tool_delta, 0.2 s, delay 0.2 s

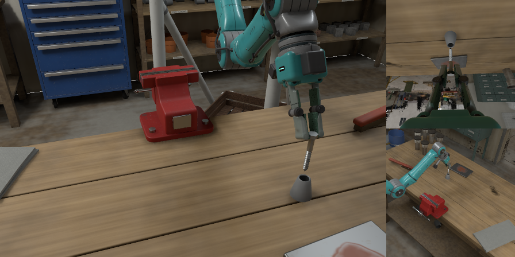R 200 305 489, 13 85 -51, 96 1 28, 16. Camera 441, 0 53 85, 100 0 0

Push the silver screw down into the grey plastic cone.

R504501508500500500496
